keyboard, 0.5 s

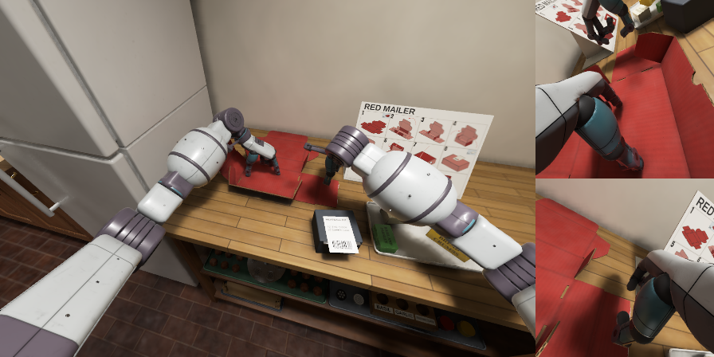R 233 528 562, -1 100 5, 45 -4 89, 28, tips 24 24 133, 25 92 135, 9 54 93. L -17 574 625, 0 100 1, -100 0 -6, 71, tips 22 5 154, 20 -118 156, 9 -56 79. Base. Head -2 44. Camera 595, 0 70 72, 100 0 0

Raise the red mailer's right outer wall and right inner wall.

R> d12 f15 s32 k3 e20 j2 L> x15
